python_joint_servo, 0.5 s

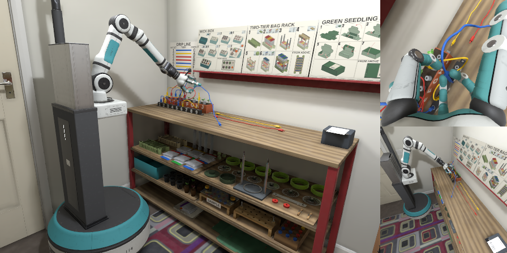R joints 6 17 115 -94 23 -70, 696 -150 965, 66 -47 -59, -52 30 -80, 22, tips 0 -18 133, 113 -37 129, 12 15 133, -12 15 133, -113 -36 129. Torso joints 563. Base. Camera -623 -1312 1173, 71 65 -27, 68 -74 2
arm.servo_j([0.097, 0.304, 2.000, -1.636, 0.404, -1.218])
arm.gripper.move(0.022)
arm.move_thumb(0.000, -0.018, 0.133)
arm.move_index(0.113, -0.037, 0.129)
arm.move_middle(0.012, 0.015, 0.133)
arm.move_ring(-0.012, 0.015, 0.133)
arm.move_little(-0.113, -0.036, 0.129)
torso.move(0.563)
base.move(0.000, 0.000, 0.000)

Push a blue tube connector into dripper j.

arm.servo_j([0.164, 0.570, 1.780, -2.475, 0.408, -0.652])
arm.gripper.move(0.008)
arm.move_thumb(0.000, -0.019, 0.132)
arm.move_middle(-0.009, 0.010, 0.120)
arm.move_ring(0.006, 0.014, 0.125)
arm.move_little(-0.113, -0.037, 0.129)
